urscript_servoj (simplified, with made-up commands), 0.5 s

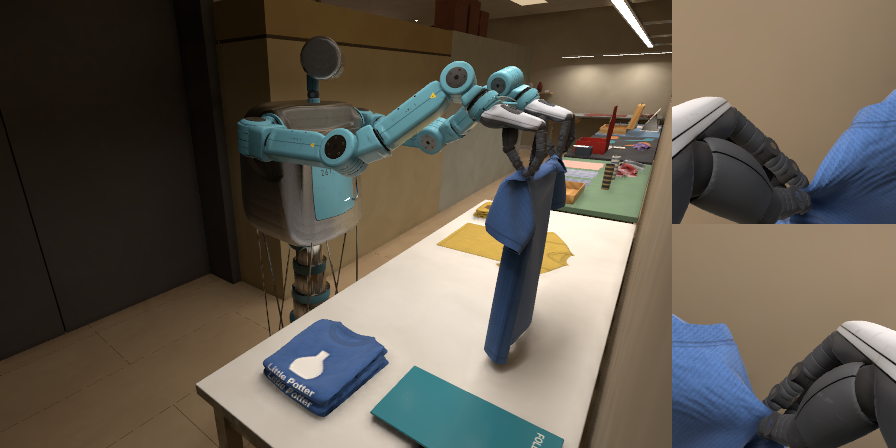R joints 86 0 -28 52 14 -79 22, 717 -120 1252, 26 0 -97, 97 0 26, 0, tips 15 36 124, 22 49 125, 3 46 124. L joints 85 1 -22 54 11 -80 18, 718 141 1251, 26 0 -97, -97 0 -26, 0, tips 16 -37 125, 22 -49 125, 5 -45 125. Torso joints 380. Base. Camera 900 -929 1413, -60 72 -34, 77 64 -1
right: servoj([1.5094, 0.0081, -0.4958, 0.9083, 0.2520, -1.3864, 0.3893])
right: rq_move(255)
right: set_thumb([0.015, 0.036, 0.124])
right: set_index([0.022, 0.049, 0.125])
right: set_middle([0.003, 0.046, 0.124])
left: servoj([1.4772, 0.0119, -0.3901, 0.9378, 0.1995, -1.4025, 0.3075])
left: rq_move(255)
left: set_thumb([0.016, -0.037, 0.125])
left: set_index([0.022, -0.049, 0.125])
left: set_middle([0.005, -0.045, 0.125])
set_torso([0.380])
set_base([0.000, 0.000, 0.0000])

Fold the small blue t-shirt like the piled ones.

right: servoj([1.5160, 0.0063, -0.4939, 0.8985, 0.2536, -1.3819, 0.3863])
right: set_thumb([0.019, 0.069, 0.109])
right: set_index([0.018, 0.026, 0.113])
right: set_middle([0.005, 0.037, 0.119])
left: servoj([1.4768, 0.0146, -0.3887, 0.9462, 0.1988, -1.4013, 0.3076])
left: set_thumb([0.020, -0.071, 0.108])
left: set_index([0.018, -0.026, 0.113])
left: set_middle([0.005, -0.037, 0.119])
